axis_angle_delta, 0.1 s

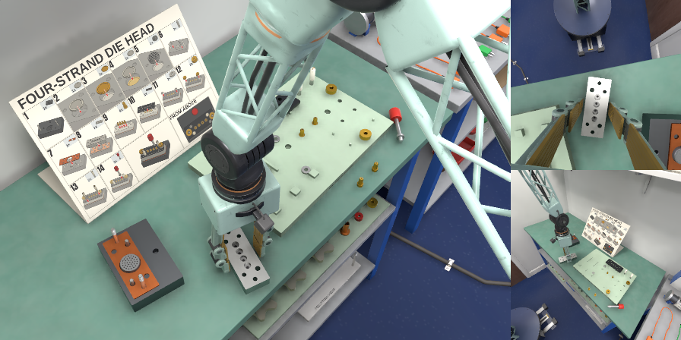R 705 -19 32, 0 0 -100, 33 95 0, 66. Camera 294 377 1041, 42 -44 -79, -72 -69 0

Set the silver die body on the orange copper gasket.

position: 0.0 0.0 -0.2; rotation: -0.11 -0.99 0.05 0.1; gripper: 6.7
